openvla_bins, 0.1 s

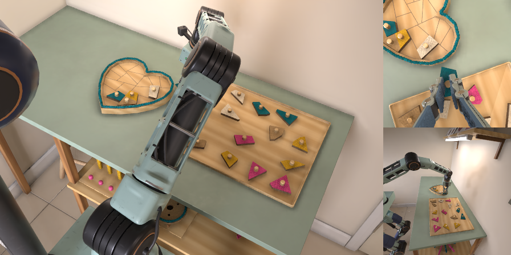R -23 -152 1286, -26 51 82, 58 -60 55, 12. Base. Camera 974, 4 -66 -75

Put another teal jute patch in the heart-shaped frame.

106 123 131 129 113 110 0 128 128 128
